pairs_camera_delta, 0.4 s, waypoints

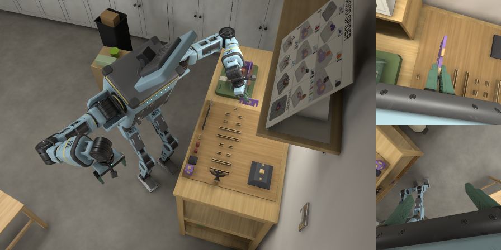R -326 206 1370, 2 56 83, -72 59 -37, 110. L 337 -154 1810, 45 61 65, -29 79 -54, 6. Base. Camera 1634, -1 -56 -83

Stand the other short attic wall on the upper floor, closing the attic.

R: position x=+0 y=+0 z=+0 | L: position x=-8 y=-136 z=+53 rotation rx=+0.0 ry=+0.1 rz=+0.0 grip=-6 | base forward=+0 left=+0 turn_left=+0.0
